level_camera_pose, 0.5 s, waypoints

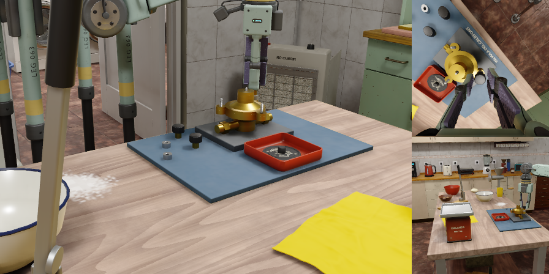R 103 259 996, 0 100 0, 13 0 99, 28. Camera 371, 1 36 93, 100 -2 0
R526565499500600500513500599028

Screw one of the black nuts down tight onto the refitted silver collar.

R526564499500600500415500553028
